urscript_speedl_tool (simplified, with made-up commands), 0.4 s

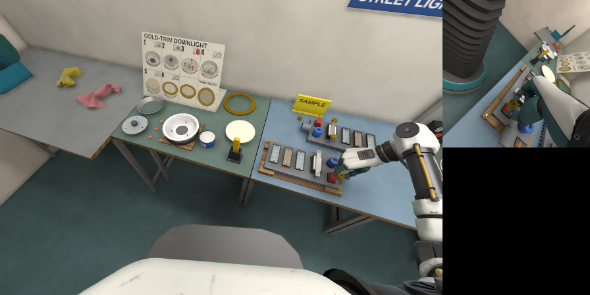R 441 604 299, 1 100 1, -99 1 14, 10, tips 15 30 124, 15 64 126, 7 45 63, -10 42 56, -22 41 51. Base. Camera 709, 0 82 57, 100 0 0

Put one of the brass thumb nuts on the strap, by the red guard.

speedl(in_tool([-0.033, 0.129, 0.011, 0.01, 0.00, -0.33]), a=5)
rq_move(255)
set_thumb([0.000, 0.000, 0.000])
set_index([0.000, 0.000, 0.000])
set_middle([0.000, 0.000, 0.000])
set_ring([0.000, 0.000, 0.000])
set_little([0.000, 0.000, 0.000])
set_base([0.000, 0.000, 0.000])
